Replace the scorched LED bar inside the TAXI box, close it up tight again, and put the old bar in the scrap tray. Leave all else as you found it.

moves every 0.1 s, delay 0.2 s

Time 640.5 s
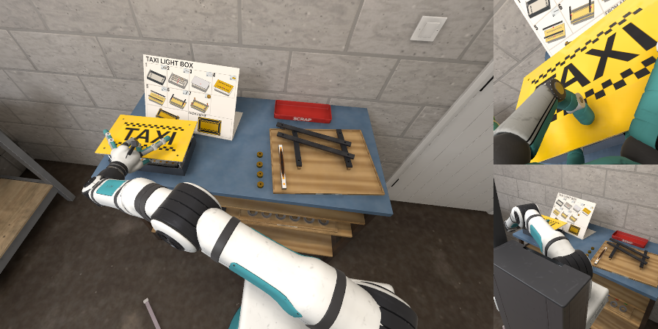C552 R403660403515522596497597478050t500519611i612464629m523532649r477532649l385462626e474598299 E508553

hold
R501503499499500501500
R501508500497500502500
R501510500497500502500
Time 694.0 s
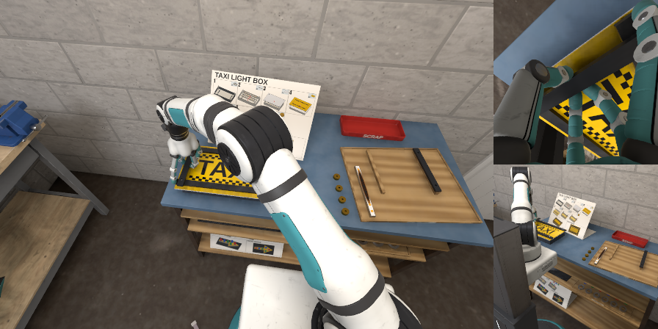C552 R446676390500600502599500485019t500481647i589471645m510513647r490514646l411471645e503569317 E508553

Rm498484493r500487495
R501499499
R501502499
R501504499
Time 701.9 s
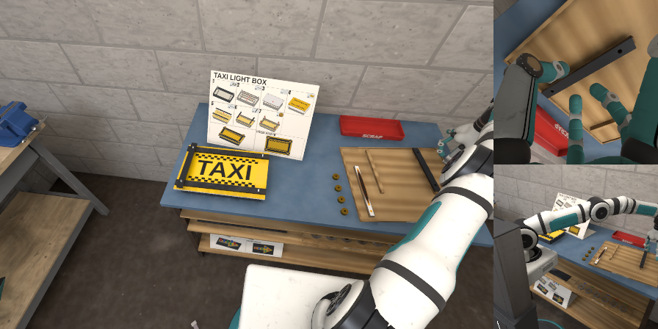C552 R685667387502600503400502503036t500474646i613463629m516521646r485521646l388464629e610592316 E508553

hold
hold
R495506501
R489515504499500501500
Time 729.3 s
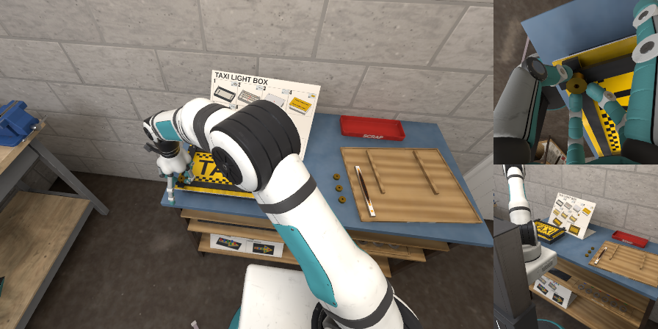C552 R442674371500600500593500535026t500480646i592470644m513517645r488517646l409470644e502558307 E508553

R501498499500447500500t500498500i510497494m500501501r499501500l488496493
R501499499500447500500i511497493r499501501l488496492
R501499499500447500500t500499501i510497493r499501501l489497492
R501499499500447500500t500499501i508497494m501501501r499501501l491497493
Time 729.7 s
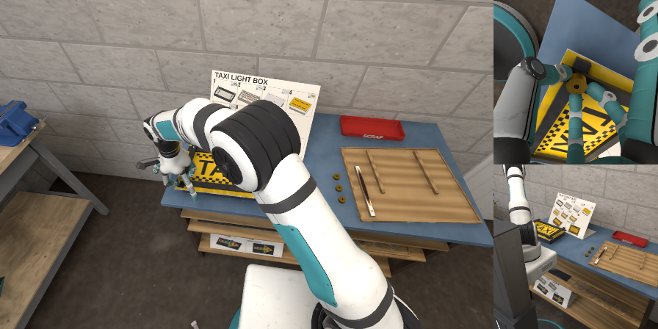C552 R442674371500600500540500592028t500478646i599468640m513518646r487517646l400467639e503558307 E508553

R500499499500446499500i508497493l493498495
R500499499500446499500i506498495l495498496
R501499499500447500500r500501500
R502498499500447500500i503499497l499500499
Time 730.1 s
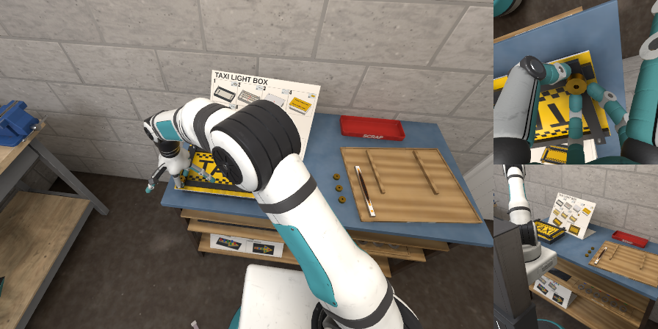C552 R442674371501600500463500593030t500477647i609465633m514519647r486518647l389464631e502559307 E508553

R501498499500447500500
R500499498500446500500l499500499
R501499498500446500500
R501499499500447500500
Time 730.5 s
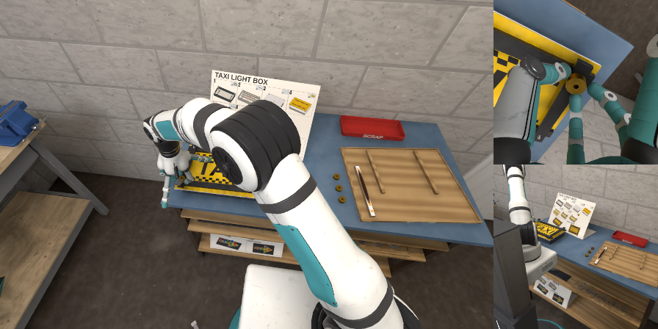C552 R442674371500600500408500539031t500477647i612464630m514519647r486519647l389464631e502558307 E508553

R501499499500447500500
R501499499500447500500
R501499499500447500500
R501498499500446500500
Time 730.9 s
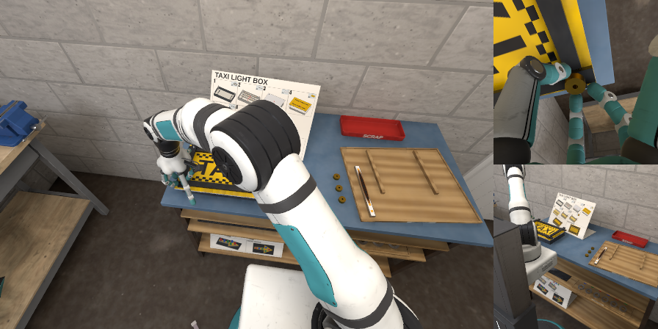C552 R442674371500600500408500462031t500477647i612463629m514519647r486519647l389464631e503558307 E508553

R501499499500446500500
R501499499500447500500
R501499499500447500500
R501498499500447500500
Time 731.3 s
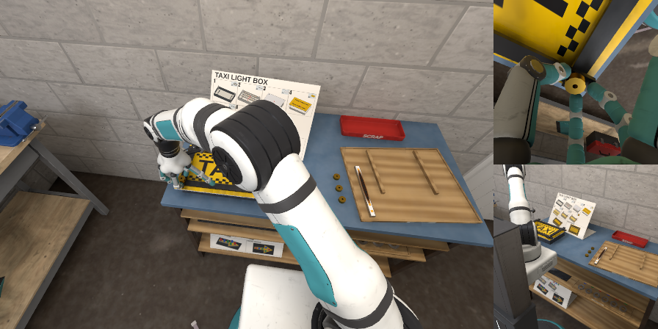C552 R442674371500600500463500407031t500477647i612463629m514519647r486519647l389464631e502559307 E508553

R501498498500447500500
R501499498501453500500
R501499499501472500500
R501499499500491500500
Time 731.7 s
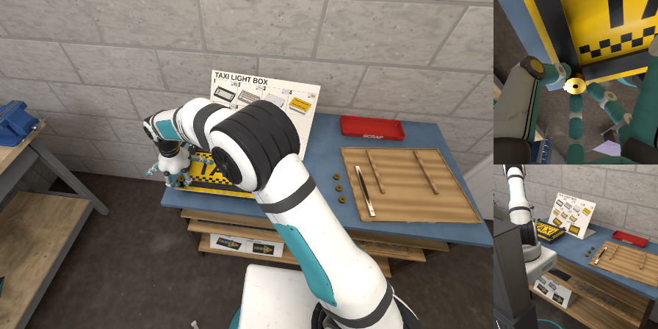C552 R442674371501600500539500408031t500477647i612463629m514519647r486519647l389464631e502558307 E508553

hold
hold
Rt500502500m498498500r501498500
R501498499500501500500t500505500m497496500r503496500
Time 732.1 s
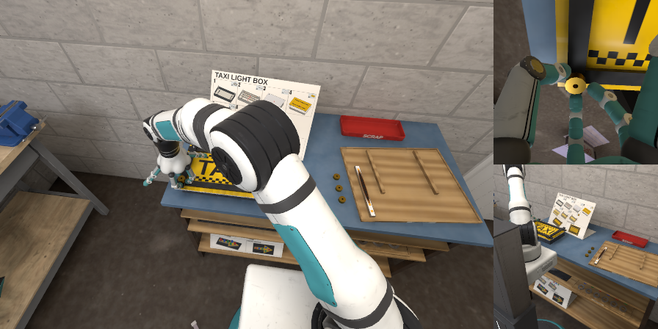C552 R442674371501600500553500415031t500477647i612463629m514519647r486519647l389464631e502558307 E508553

R501498499500503500500t500505500m497496500r503496500
R500499499500505500500t500505500m497496500r503495500
R501499499500510500500t500504498m498497498r502497498l499500499
R501499499500517500500t500509494i495502504m495493495r504494495l501500501
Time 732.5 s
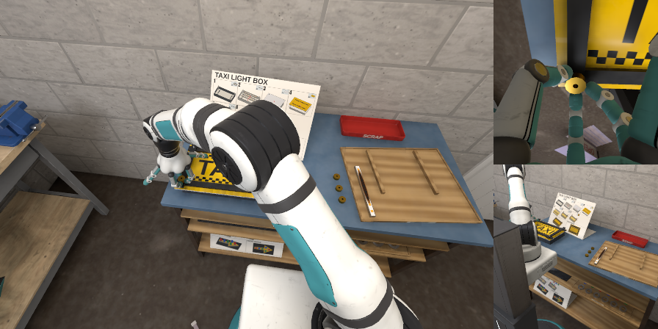C552 R442674371501600500549500413023t500481647i612463629m511516647r489516647l389464631e502559307 E508553

R501499499501532501500t500514491i494502505m492490492r507490492l504501504
R501499499501545501500i494502505l506502505
R501498499500551500500i494502505m492490493r506489494l507502506
R501498499500552500500t500514493i494502505l506502505
